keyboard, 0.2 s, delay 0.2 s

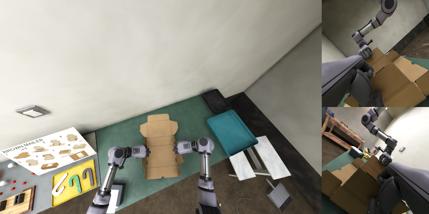R 110 818 75, -37 93 -3, -93 -37 -8, 12, tips 16 16 109, 22 42 64, 5 44 74, -11 41 66, -27 38 59. L -95 819 57, 37 93 3, -93 37 -8, 12, tips 15 -15 109, 22 -42 64, 5 -43 74, -11 -40 66, -27 -38 59. Base. Head 8 62. Camera 952, 0 88 47, 100 0 0

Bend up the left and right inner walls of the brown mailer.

R> d34 r7 s2 i2 l1 x2 L> a35 r6 w1 k2 j1 x2
